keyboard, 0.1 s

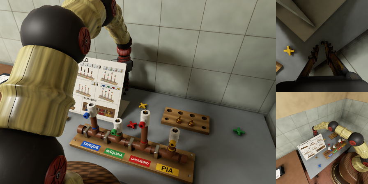R -67 581 899, 0 100 -1, -52 1 85, 23. Base. Camera 638, 1 57 82, 100 -2 0

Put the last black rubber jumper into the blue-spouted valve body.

-
